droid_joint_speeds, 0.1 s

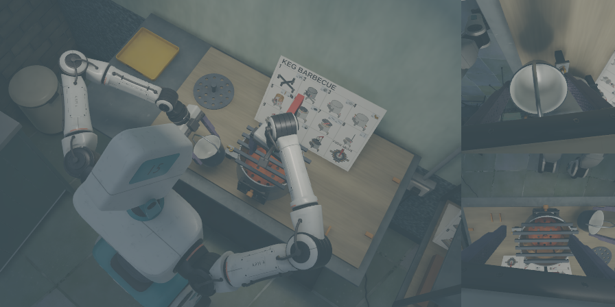R joints 142 34 -113 94 -48 97 -126, 406 -171 412, 0 0 -100, 0 100 0, 128. L joints 104 54 -115 122 102 -41 -22, 400 80 159, 9 -56 -82, 99 16 0, 107. Torso joints 389. Base. Camera -79 -371 1683, 31 23 -92, 65 -76 3

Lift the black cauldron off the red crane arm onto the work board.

[0.01, -0.01, 0.00, 0.00, 0.00, 0.00, 0.01, 0.00, -0.47, 0.07, -0.19, -0.15, -0.36, 0.34, -0.22, 0.24, -0.001, 0.000, 0.000, 0.00]
